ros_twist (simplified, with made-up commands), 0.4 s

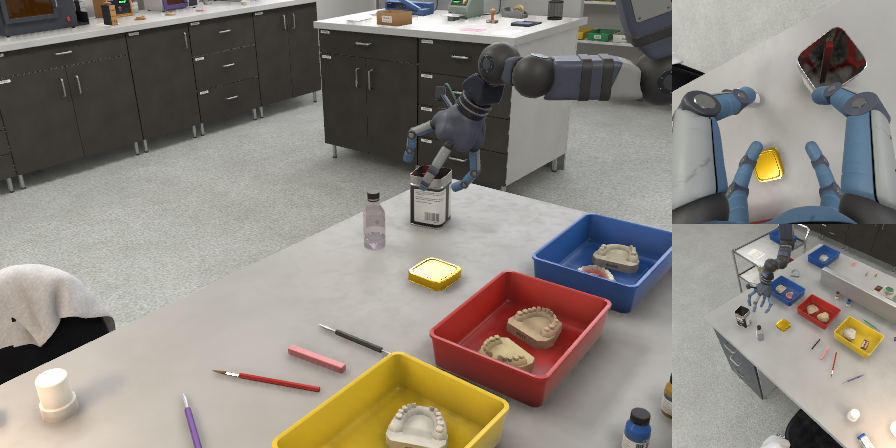R 32 -252 154, 4 -51 -86, -36 79 -49, 90, tips 0 -53 147, 53 0 147, 0 53 146, -53 0 147. Camera 1025 466 600, -64 -64 -41, -69 72 -5

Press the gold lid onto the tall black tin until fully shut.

twist: {linear: {x: 0.100, y: 0.078, z: -0.078}, angular: {x: 0.29, y: 0.32, z: 1.03}}
gripper: {position: 0.116}
thumb: {thumb_x: 0.000, thumb_y: -0.019, thumb_z: 0.001}
index: {index_x: 0.018, index_y: 0.000, index_z: 0.000}
middle: {middle_x: 0.000, middle_y: 0.021, middle_z: 0.000}
ring: {ring_x: -0.021, ring_y: 0.000, ring_z: 0.000}
